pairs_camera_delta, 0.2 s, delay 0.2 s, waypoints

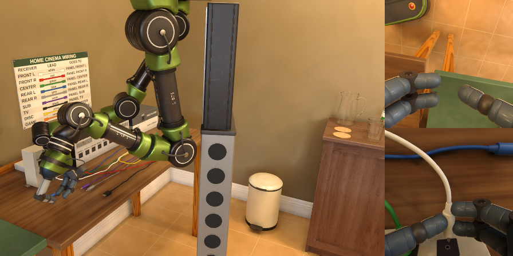R -603 218 1405, -16 94 29, -37 22 -90, 3, tips 0 -10 126, 12 10 130, -12 10 130. L -365 194 876, -14 91 39, -36 32 -88, 18, tips 0 18 129, 12 -17 131, -12 -17 131. Base. Camera 726, 3 -94 -33

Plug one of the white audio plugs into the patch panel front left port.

R: position x=-2 y=+1 z=+1 rotation rx=+0.0 ry=+0.0 rz=+0.1 grip=-3 thumb thumb_x=+0 thumb_y=+10 thumb_z=-6 index index_x=+0 index_y=-11 index_z=-6 middle middle_x=+0 middle_y=-11 middle_z=-6 | L: position x=+0 y=+0 z=+0 rotation rx=-0.1 ry=-0.1 rz=+0.1 grip=+1 thumb thumb_x=+0 thumb_y=+0 thumb_z=+0 index index_x=+0 index_y=+0 index_z=+0 middle middle_x=+0 middle_y=+0 middle_z=+0 | base forward=+0 left=+0 turn_left=+0.0
